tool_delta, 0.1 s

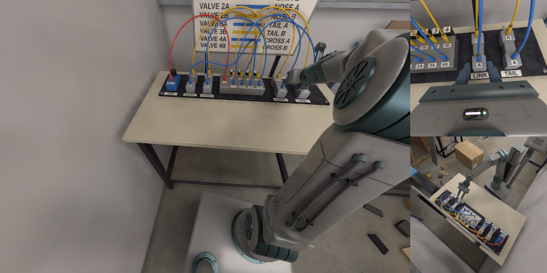R 388 345 573, 6 66 74, 100 0 -8, 39. Base. Camera 454, 0 79 61, 100 0 0

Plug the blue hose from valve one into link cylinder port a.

R496500450500500500509 B500500500
